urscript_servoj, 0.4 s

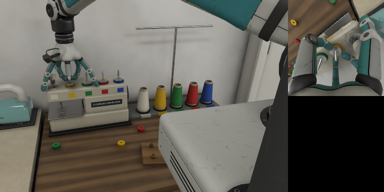R joints -31 62 51 0 67 30, 675 376 191, 0 0 -100, 100 3 0, 35, tips 0 -26 132, 89 -29 145, 15 20 133, -16 20 132, -89 -29 145. Torso joints 748. Base. Camera -156 340 524, 86 -26 -44, -28 -96 2
servoj([-0.5481, 1.0833, 0.8871, -0.0026, 1.1689, 0.5235])
rq_move(198)
set_thumb([0.000, -0.026, 0.132])
set_index([0.089, -0.029, 0.145])
set_middle([0.015, 0.020, 0.133])
set_ring([-0.016, 0.020, 0.132])
set_little([-0.089, -0.029, 0.145])
set_torso([0.748])
set_base([0.000, 0.000, 0.0000])

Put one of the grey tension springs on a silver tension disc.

servoj([-0.5293, 0.8829, 1.1194, -0.0028, 1.1354, 0.5223])
rq_move(214)
set_thumb([0.000, -0.021, 0.132])
set_index([0.113, -0.037, 0.129])
set_middle([0.012, 0.016, 0.133])
set_ring([-0.012, 0.017, 0.132])
set_little([-0.113, -0.037, 0.129])
set_base([0.000, 0.000, -0.0001])
